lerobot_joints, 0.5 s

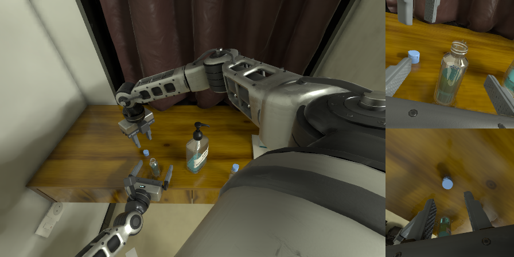R joints 77 38 -99 73 -95 71 -145, 518 -240 852, 0 0 -100, 3 -100 0, 43. L joints 39 -1 -97 58 89 24 142, 423 -213 799, 52 -84 -17, -85 -53 0, 110. Torso joints 461. Base. Head -48 45. Camera 94 -60 1337, 47 -52 -71, -74 -67 0
{"right_j1.pos": 77.2, "right_j2.pos": 37.8, "right_j3.pos": -99.4, "right_j4.pos": 73.4, "right_j5.pos": -95.0, "right_j6.pos": 70.8, "right_j7.pos": -144.5, "right_grip.pos": 39, "left_j1.pos": 38.8, "left_j2.pos": -1.2, "left_j3.pos": -97.4, "left_j4.pos": 58.0, "left_j5.pos": 88.5, "left_j6.pos": 24.0, "left_j7.pos": 141.7, "left_grip.pos": 100, "t1.pos": 461.5, "forward.pos": 0.0, "left.pos": 0.0, "turn_left.pos": 0.0, "pan.pos": -47.9, "tilt.pos": 45.1}

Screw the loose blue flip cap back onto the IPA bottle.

{"right_j1.pos": 75.0, "right_j2.pos": 34.9, "right_j3.pos": -99.6, "right_j4.pos": 68.5, "right_j5.pos": -95.2, "right_j6.pos": 68.8, "right_j7.pos": -152.3, "right_grip.pos": 39, "left_j1.pos": 38.8, "left_j2.pos": -1.2, "left_j3.pos": -97.4, "left_j4.pos": 57.9, "left_j5.pos": 88.5, "left_j6.pos": 24.0, "left_j7.pos": 141.9, "left_grip.pos": 100, "t1.pos": 461.5, "forward.pos": -0.3, "left.pos": 0.0, "turn_left.pos": 0.0, "pan.pos": -47.9, "tilt.pos": 45.1}
